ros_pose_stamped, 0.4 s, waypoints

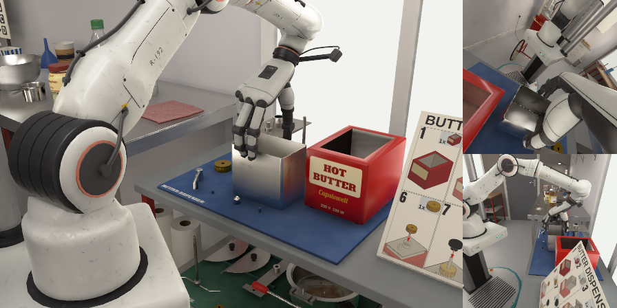R 504 331 147, 0 2 -100, -92 -39 -1, 117, tips 21 -3 177, 34 135 178, 9 135 178, -14 57 94, -30 55 85. Base. Camera 69 -598 552, 32 86 -39, 93 -35 -3
pose: {position: {x: 0.5044, y: 0.3313, z: 0.1465}, orientation: {x: -0.834, y: 0.552, z: 0.007, w: 0.010}}
gripper: {position: 0.1167}
thumb: {thumb_x: 0.0215, thumb_y: -0.0026, thumb_z: 0.1768}
index: {index_x: 0.0337, index_y: 0.1354, index_z: 0.1781}
middle: {middle_x: 0.0087, middle_y: 0.1353, middle_z: 0.1779}
ring: {ring_x: -0.0143, ring_y: 0.0568, ring_z: 0.0938}
little: {little_x: -0.0302, little_y: 0.0554, little_z: 0.0849}
base: {forward: 0.0000, left: 0.0000, turn_left: 0.000}

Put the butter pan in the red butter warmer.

pose: {position: {x: 0.5035, y: 0.3301, z: 0.1471}, orientation: {x: -0.834, y: 0.551, z: 0.007, w: 0.010}}
gripper: {position: 0.1169}
thumb: {thumb_x: 0.0214, thumb_y: -0.0032, thumb_z: 0.1770}
index: {index_x: 0.0336, index_y: 0.1350, index_z: 0.1779}
middle: {middle_x: 0.0087, middle_y: 0.1356, middle_z: 0.1779}
ring: {ring_x: -0.0146, ring_y: 0.0571, ring_z: 0.0937}
little: {little_x: -0.0299, little_y: 0.0553, little_z: 0.0853}
base: {forward: 0.0000, left: -0.0001, turn_left: 0.000}
